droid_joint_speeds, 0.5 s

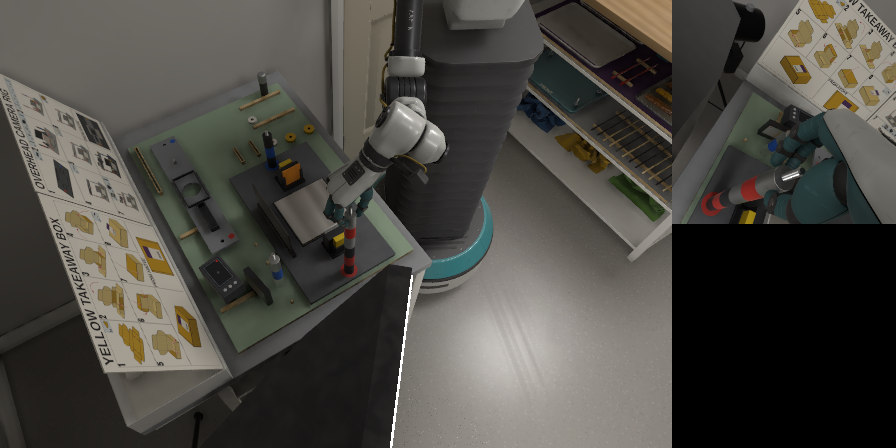R joints 38 4 87 -30 -103 49, 546 -347 1074, 0 0 -100, 44 -90 0, 22, tips 14 27 125, 24 64 125, 6 64 124, -9 40 58, -22 41 52. Torso joints 447. Base. Camera 1103 -390 1948, -53 1 -85, 4 100 -1

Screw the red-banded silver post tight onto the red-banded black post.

[-0.22, 0.62, 0.44, 1.69, 0.28, -1.38, 0.73, 0.000, -0.002, 0.000, 0.000, 0.002, 0.000, 0.000, 0.003, 0.000, 0.000, 0.000, 0.004, 0.002, -0.004, 0.004, 0.000, 0.000, 0.000, 0.000]
